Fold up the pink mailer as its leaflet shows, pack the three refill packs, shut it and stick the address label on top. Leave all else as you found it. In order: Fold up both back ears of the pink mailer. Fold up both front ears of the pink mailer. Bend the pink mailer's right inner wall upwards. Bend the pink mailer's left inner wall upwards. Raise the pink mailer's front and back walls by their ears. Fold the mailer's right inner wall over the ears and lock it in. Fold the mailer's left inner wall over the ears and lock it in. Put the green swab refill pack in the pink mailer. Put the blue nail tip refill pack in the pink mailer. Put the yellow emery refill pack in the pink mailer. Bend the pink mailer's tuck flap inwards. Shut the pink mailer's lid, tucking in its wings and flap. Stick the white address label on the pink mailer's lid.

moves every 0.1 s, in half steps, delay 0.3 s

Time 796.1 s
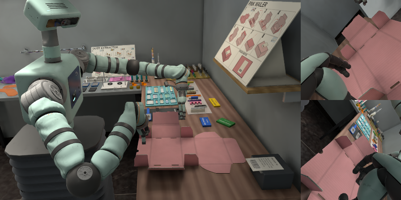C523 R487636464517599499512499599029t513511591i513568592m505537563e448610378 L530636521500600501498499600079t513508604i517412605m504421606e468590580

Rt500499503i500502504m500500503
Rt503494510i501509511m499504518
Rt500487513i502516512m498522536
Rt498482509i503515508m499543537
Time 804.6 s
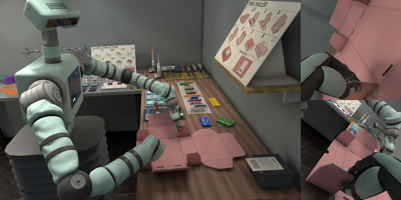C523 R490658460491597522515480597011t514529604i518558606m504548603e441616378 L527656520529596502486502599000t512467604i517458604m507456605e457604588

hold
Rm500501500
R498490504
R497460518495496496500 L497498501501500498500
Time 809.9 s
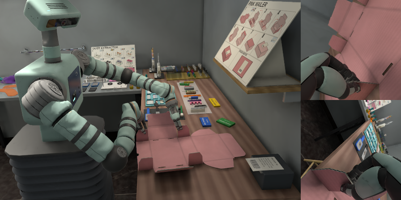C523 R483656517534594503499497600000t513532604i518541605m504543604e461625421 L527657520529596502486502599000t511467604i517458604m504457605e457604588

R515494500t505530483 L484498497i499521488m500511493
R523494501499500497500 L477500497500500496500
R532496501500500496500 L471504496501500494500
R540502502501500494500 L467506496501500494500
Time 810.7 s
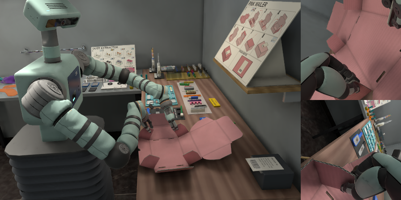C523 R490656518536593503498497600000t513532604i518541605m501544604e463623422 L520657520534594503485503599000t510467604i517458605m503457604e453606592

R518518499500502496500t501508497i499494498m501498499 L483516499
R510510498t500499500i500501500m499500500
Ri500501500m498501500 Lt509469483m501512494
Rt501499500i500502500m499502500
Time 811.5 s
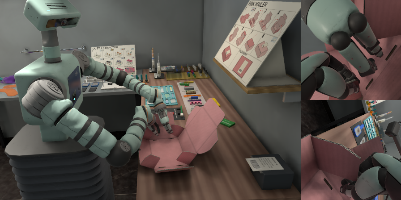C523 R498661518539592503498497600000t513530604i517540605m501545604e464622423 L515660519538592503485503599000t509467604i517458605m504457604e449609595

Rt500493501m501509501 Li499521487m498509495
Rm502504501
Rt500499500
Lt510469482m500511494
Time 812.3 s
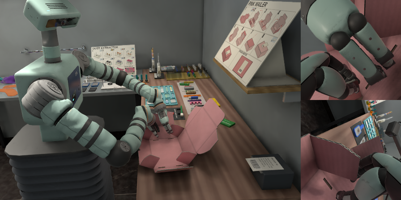C523 R498661518539592503498497600030t513518604i517560605m503560605e464622423 L515660519538592503485503599000t509467604i517458604m504457604e448609595

R474420460499500513500
R484434436499500523500
R496454413498498530500
R505470398497498532500e499460417 Lt511469483m500511494
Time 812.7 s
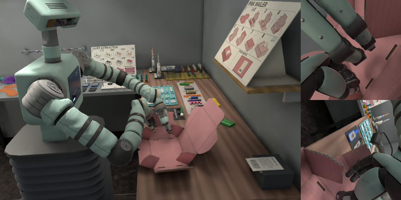C523 R494650515536593503498497600030t513518604i517560605m503560605e466620421 L515660519538592503485503599000t510466604i517458605m505456604e448609595

R513484390497500532500e486466416
R516494387498500530500e479468417
R519496386499500528500e474468424 Lm497508496
R519498386499500528500e473470432
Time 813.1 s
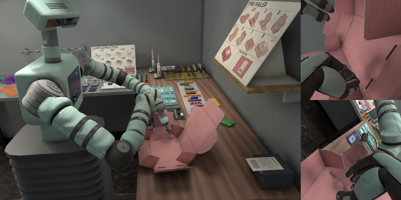C523 R493642496516599502498498600030t513518604i517560605m503560605e468611406 L515660519538592503485503599000t510466604i517458605m506457604e448609595

R518498388497500527500e474470443
R517500394498500525500 Lm501511494
R511498435500500515500 Lm502512493
R503498477499500506500
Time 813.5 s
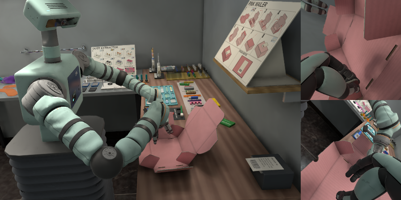C523 R497642471496600501498499600030t513518604i517560605m503560605e462604389 L515661519538592503485503599000t510467604i517458605m503456604e448609595

Lt511468482m503513492
hold
hold
Lm500511494
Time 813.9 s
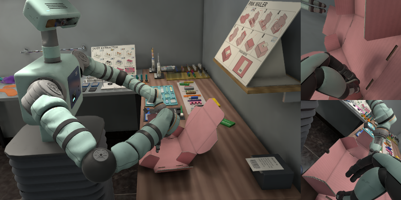C523 R498642459486599501498499600030t513518604i517560605m503560605e459601382 L515661519538592503485503599000t510467604i517458605m502457604e449609595

hold
R499496502 Lm499509495
Lm498507496
hold
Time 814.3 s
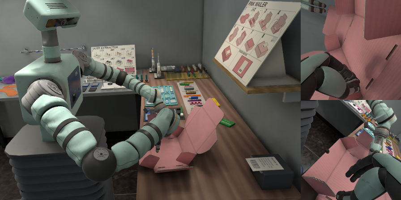C523 R498642460486599501498499600030t513518604i517560605m503560605e459600382 L515661519538592503485503599000t511467604i517458605m506457604e449609595

R497498501 Lm499510495
hold
R494514498
R489544495502498496500 Lm502512493
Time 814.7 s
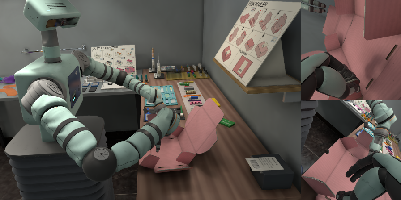C523 R498642460486599501498499600030t513518604i517560605m503560605e459600382 L515661519538593503485503599000t511467604i517458605m505456604e448609595

R487560494 Lm502513492
R490554498
R493538501t500501500m500499500 Li499522486m501512493
R496518500t500509499i500495499m500497499 Lm500510495
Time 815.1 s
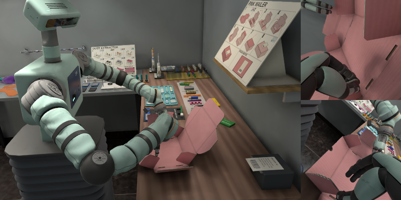C523 R497648459487599501498498600030t513518604i517560605m503560605e457603382 L515661519538593503485503599000t510467604i517458605m502457604e449609595

R497506501t500502500i500498500m500497500
Rt500504500i500496500m500495500 Li499522486m498507496
Rt500503500i500497500m500495500
Ri500496500m500495500
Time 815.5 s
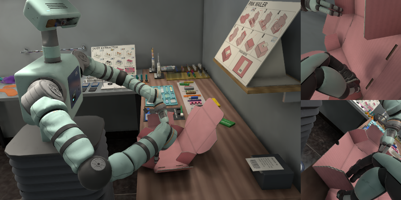C523 R496656459487599501497498600024t513522604i517558605m503558605e455608383 L515661519538593503485503599000t511467604i517458604m507457604e449609595

Rt500503500i500496500m500495500 Lm499510495
Rt500503500i500496500m500495500
Ri500496500m500495500
Rt500503500i500496500m500495500 Lt511468482m501512493
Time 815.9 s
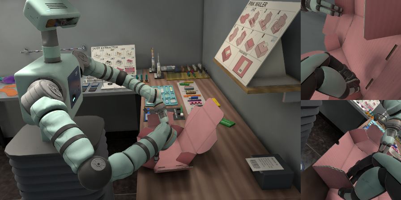C523 R496656459488599501498498600016t513525604i517554605m503553605e455608383 L515661519538593503485503599000t511467604i517458604m504456604e448609595

Rt500503500i500496500m500495500
Rt500503500i500496500m500495500
Rt500504500i500495500m500496500 Lm500511494
Ri500495500
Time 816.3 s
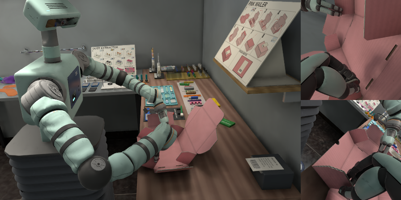C523 R496656459488599501498498600008t513528604i517550605m503547605e455608383 L515661519538593503485503599000t511467604i517458604m504457604e448609595

Rt500499500i500495500m500499499 Lm499509495
Rt501512496i500493497m501494497 Lm497506497
Rt503524489i499486492m501491495
Rt504532482i498482488m501488493 Lm500510494
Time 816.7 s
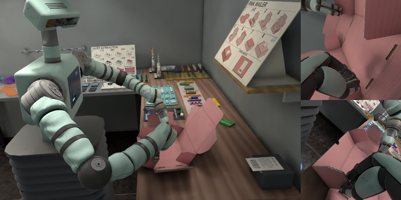C523 R496656459488599501498498600002t513530605i517544606m503544606e455608383 L515661519538593503485503599000t512467604i517458604m507457604e449609595

R502498501499500502500
R507502503498500506500i498483490m501488493 Lm499509495
R514506504496500509500t504530483 Lm497506497
R519508506495500511500
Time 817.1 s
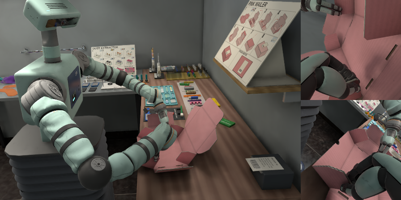C523 R496656459487599501497498600000t513532604i518542604m504542605e455608383 L515661519538593503485503599000t511467604i517458604m507457604e448609595

R525512508495500511500 Lm498508496
R525516507497500512500 Lm499510495
R525522507 L496506500502500496500
R525528507499500502500 L488510497505496489500m501512493
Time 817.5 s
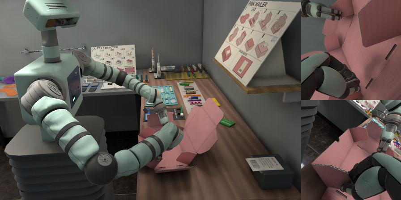C523 R500657460480598499497501600000t513533603i518542604m503543605e459608387 L515661519538592503485503599000t511467604i517458604m505456604e449609594

R522532505 L483518495507494483500m503513492
R518536503 L481528494508496475500
R510528502i498484491m502486492 L480532496509496469500m501511493
R504514500 L483530499507496464500
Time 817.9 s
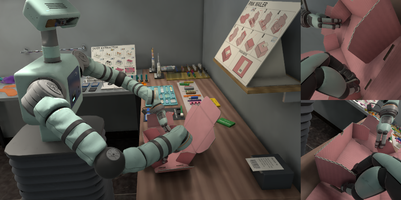C523 R505661462475597498497501600000t513533603i518541604m503543606e463609394 L513662519543590506483502599000t511467604i517458604m503457604e447611595

R500506500 L489522500506498470500m501510495
L493512501505500485500m500508496
L497506501
Lt509468482m501510495
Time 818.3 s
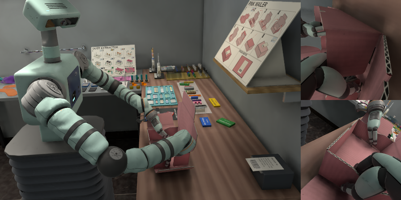C523 R507666462475597498497501600000t513532603i518541604m502543606e464611398 L510667518563577512481500598000t512467604i517458604m504457603e437622593

Lm500509496
Rt503523489i499488494m502489493
R499502502t501508497i500496498m501496498
R498498504t500499500i500501500m500501500 Lm501511494
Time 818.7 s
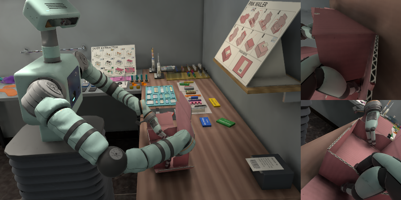C523 R507666462475597498497501600000t513532603i518541604m502543606e464611398 L510667518566574513481500598000t512467604i517458604m504457603e434625592

R498488506t500499500
R498474504t500501500 Lm501510495
R500446500t500501500i500501500m500500499 Lt508468482m499506497
R501422494501500498500t500498499i500503500m500503499
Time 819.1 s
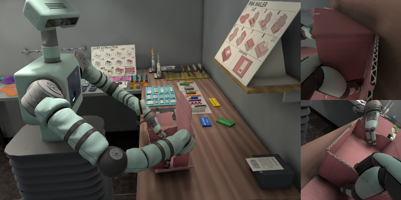C523 R507665463476597498497501600001t513530604i518543604m502544606e464611398 L510667518566574513481500598000t512467604i517458604m504457604e434625592

R503416484507498494500t500491499i501511500m500512499
R504420476516498489500t500496500i500506501m500506500 Lm500508496
R510430463525500482500t500493501i500509501m501508500
R513442449533502479500t500491501i500511501m501510500
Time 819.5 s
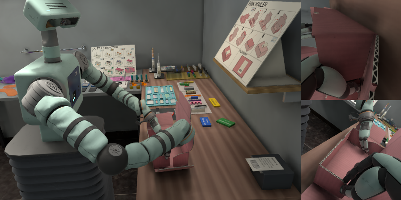C523 R508653462477597499497501600004t513529604i517545604m502546605e465606394 L510667518566574513481500598000t512467604i517458604m505457604e434625592

R514456438534508482500m501510500 Lm499506497
R515466430531518489500t500495500i500507500
R514474423525532502500
R511482424519538511500i500501500
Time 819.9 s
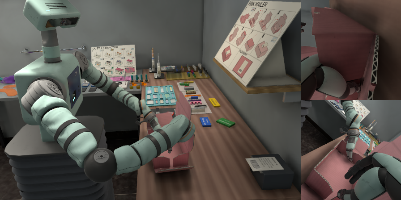C523 R511639453491598518497481598026t512519604i518558605m503558605e459603384 L510667518566574513481500598000t512467604i517458604m506457604e434625592

R507490453512524507500
R502498486
R500500500
hold
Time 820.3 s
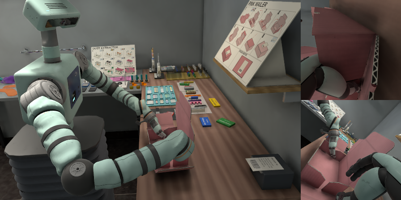C523 R514634438496593536519465592034t512516604i518562605m503563605e448603374 L510667518566574513481500598000t512467604i517458604m505457604e434625592

hold
hold
R503524458507502503500
R506554420517506505500
R503570432524506504500
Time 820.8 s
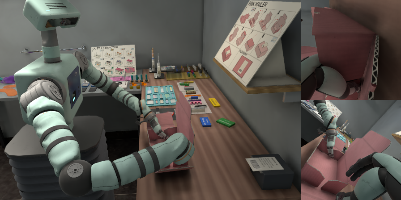C523 R514634437496593537520464591034t512516604i518562605m503563605e446603373 L510667518566574513481500598000t512467604i517458604m505457604e434625592

R501580463524504504500e498562540
R498584499524502504500e505576565
R497574527523500503500t500497500i500503500m500503500e509572574
R502526545519498502500e514542554
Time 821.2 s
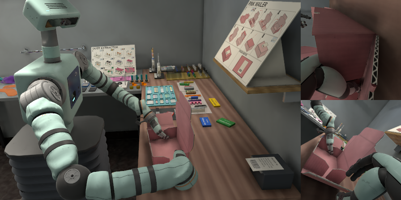C523 R515644425494588548523454586034t512516604i518562605m503563605e443609374 L510667518566574513481500598000t512467604i517458604m505457604e434625592

R508474551516496498500
R504450556513494495500t500496500i500504500m500503500
R496450564514490493500t500498500i500503500
R492460573516486489500t501495500i500505500m500505500
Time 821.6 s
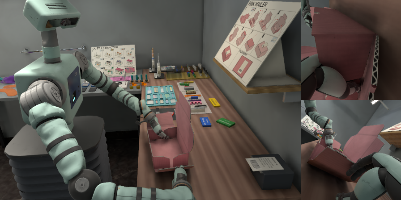C523 R515658428492578562525442577036t512515604i518563605m503564605e445622387 L510667518565574513481500598000t512467604i517458604m505457604e434625592

R494472580515482485500t501498500i500502500m500503500
R497488584516480479500t500494500i500506500m500508500
R498502584514480478500t500495500i500506500m500505500e528518571
R500516576506486485500i500506500e522516566
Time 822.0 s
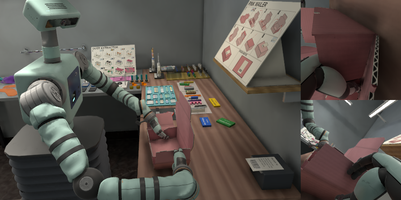C523 R515647443491571570516431571044t512511604i518568605m503568605e447624392 L510667518565574513481500598000t512467604i517458604m505457604e434625592

R501526559494494493500t500501500i500502500m500498500e514510543
R499522537476500496500i500498500m500498500e503502512
R498512519460502496500t500504500i500497500m500497500
R498508510454500495500t500504500m500499500
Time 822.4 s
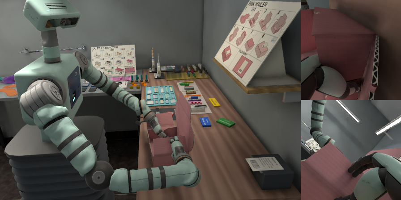C523 R515648461491565575496424565055t513506604i518574605m503573605e452628405 L510667518565574513481500598000t512467604i517458604m505457604e434625592

R497510507450500494500t501515499i500491500m500495500
R497514507452500495500t502527495i499483498m500489499 Lt507468482
R498516506459500495500t502528493i499482497m500488498
R498520504467500496500t501517496i500490499m500493499
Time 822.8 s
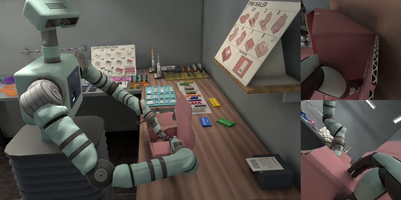C523 R515652466493582557494443582051t513509604i518572605m503572605e453627404 L510667518566574513481500598000t512467604i517458604m505457604e434625592

R499524502475500498500i500491498m500492499
R499530502487500499500t500507499i500491499
R498532499t500508498i500490498m500493499
R499530497t500510498
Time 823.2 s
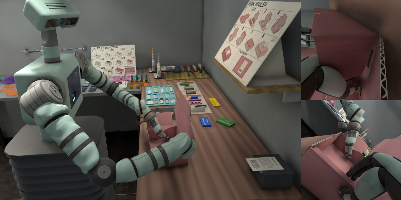C523 R515656466497596528492472596023t514526602i517560604m503562604e455624402 L510667518566574513481500598000t512467604i517458605m505457604e434625592

R498524495t501512497i500491498m500496500
R499520493t501513496m500495499
R500518491i500488497m500493499 L498504499500500500500
R500514491497500501500t502514495
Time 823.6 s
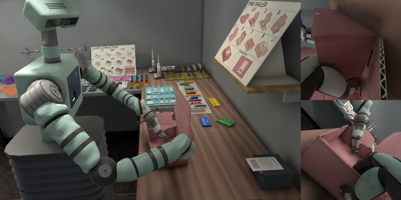C523 R515662465497597523492477597017t513527602i517556604m503557604e455624403 L510667518566574513480500598000t512467604i517458605m505457604e434625592

R500514491494500499500t502515495
R500514491494500499500t502516494i499486496 L501504498
R500514491493500501500m500491498 Li499524485m499505498
R499512493491500500500t502517493i499484495m501490497
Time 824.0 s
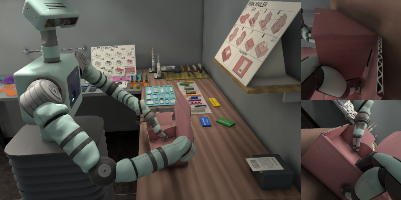C523 R515663465498597523492477597017t513529602i518558605m503559605e455624403 L510667518566574513480500598000t512467604i517458605m505457604e434625592

R499512493491500500500
R499512493493500501500t503519492i499483495 Lt506469483m500508496
R499510493493500501500
Rt503521491i500482495m500489497
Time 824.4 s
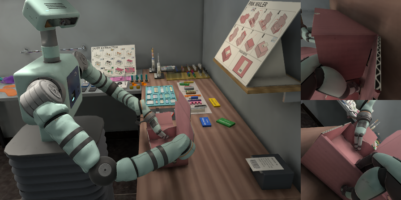C523 R515663464499598518492482598016t513530602i518558604m503559605e456624403 L510667518566574513480500598000t512467604i517458605m504457604e434625592

Rt503522490i500482494
Rt503523489i500481494
hold
R498510495
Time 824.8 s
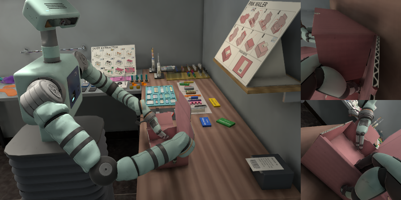C523 R515663464499599515492485599016t513530602i518558604m504559605e456623402 L510667518565574513480500598000t512467604i517458605m504457604e434625592

R498502495
R498494495
R499492497
R499494497t503524488
Rt504527486i498481493m500488496
hold
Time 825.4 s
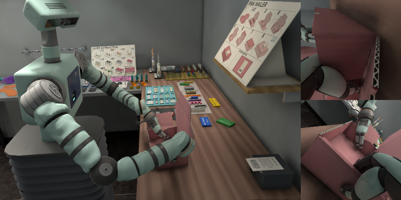C523 R515662463498599514492486599015t513529603i519556604m504558605e456623402 L510667518565575513480500598000t512467604i517458605m504457604e434625592

hold
R494514499501500472500t503523489i499487496m500493499
R490528498504500445500t502518492i500491497m500496499
R486522496507500438500t501514495i500492498m500496500
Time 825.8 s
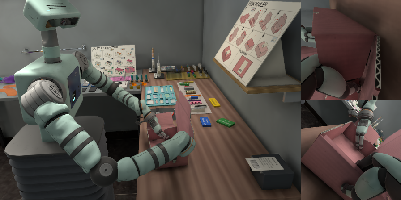C523 R515662463498599514492486599007t513532602i518550603m504552603e456622402 L510667518565574513480500598000t512467604i517458605m504457604e434625592

R488520497509500439500t502510497i500492498
R492516499508500442500t502508498i500493498m500495499e415552511
R494512498505500452500t503507498e427542518
R496508498502500464500i500494498m501496498
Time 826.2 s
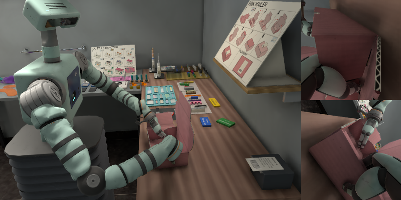C523 R515664463529594517487486598004t512535601i518551604m503552605e444630399 L510667518566574513480500598000t511467604i517458605m504457604e434625592

R496510498499502471500t502507497
Rt500509497i499493498m500495498
R496514498498500488500
Rt499508497
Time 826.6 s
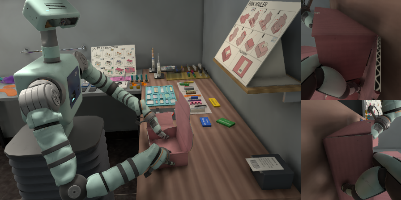C523 R514665463559578521483487598005t514534603i518551604m503552605e430638401 L510667518565575513480500598000t512467604i517458604m504457604e434625592

hold
Rt499506498i500495499m500496499
R502510501t500502500i500498500m500499500
R502506505t500499500i500501500m500501500
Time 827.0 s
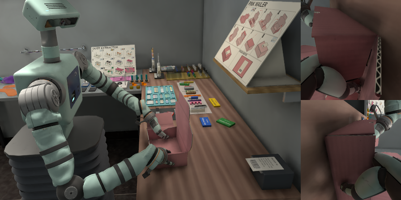C523 R514664463563575520484488598005t515533603i518551605m503552605e428639401 L510667518565574513480500598000t512467604i517458604m504457604e434625592

R502502505493504491500t500499500i500501500m500502500
R499500506487512490500t500499500i500502500m500502500
R499504506484514491500t500498500i500503500m500503500
R500510504486512492500t499493500i500506500m500505500
R499514502493508495500t498490500i500505500
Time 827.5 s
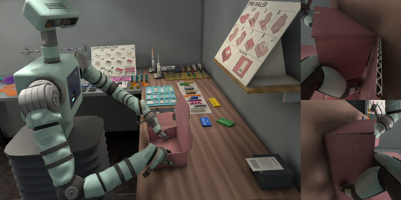C523 R514664463564575517485490598008t515532603i518552605m503553605e428640402 L510667518565574513480500598000t512467604i517458604m504457604e434625592

R500520500t498491501
R501522498
R501524498
Ri500501500
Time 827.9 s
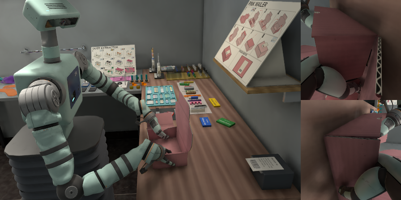C523 R514665463567574506493499600019t514525603i518557605m503557605e426641405 L510667518565574513480500598000t512467604i517458604m504457604e434625592

R502518494
R503506493
R503490493502498496500
R506472496500496515500
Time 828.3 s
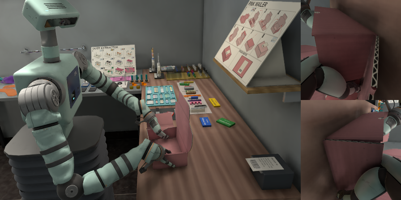C523 R514666464566575504494500600026t513520604i518558605m503558605e426642406 L510667518565574513480500598000t511467604i517458604m504457604e434625592

R507454499500496539500
R506442501499496552500e591452485
R505436504499498554500
R504434511497500553500
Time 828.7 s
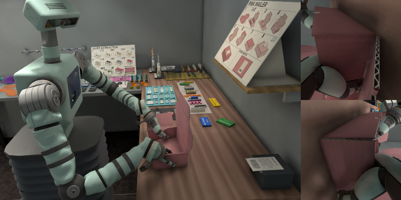C523 R515664463561579504493500600027t513520604i518559605m503558605e430640404 L510667518565575513480500598000t511467604i517458604m504457604e434625592

R502438520496502549500t500502500i500498500m500498500
R497458542496508540500t500503500i500499500
R491484561498512530500t500508498i500496499m500497499
R488518562498512519500t500501500i499500500m500499500
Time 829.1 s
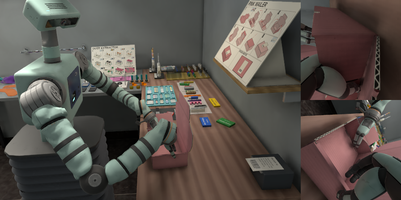C523 R515651464526596503492499600027t513520604i518559605m503558605e450628401 L510667518565575513480500598000t511467604i517458604m504457604e434625592

R489550550500510511500i500499500
R494578530i500500501m500501500e479534539 Lt505469483
R497590512501502503500e472536534
R497568501
